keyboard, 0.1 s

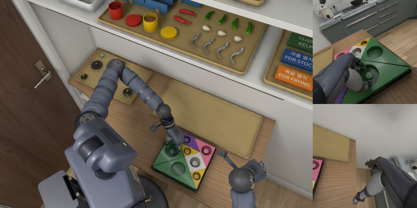R 317 967 249, 0 100 0, 84 0 55, 96, tips 15 -12 123, 21 106 124, 4 106 125, -13 107 122, -28 104 102. L 43 1178 430, -17 95 -28, -81 3 59, 24, tips 16 -19 124, 15 -72 126, 6 -44 69, -10 -41 61, -22 -40 56. Base. Camera 2043, -3 86 51, 100 3 0

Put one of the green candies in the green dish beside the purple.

L> a9 r7 w13 q4 z4 thumb 0 -2 0 index 1 2 0
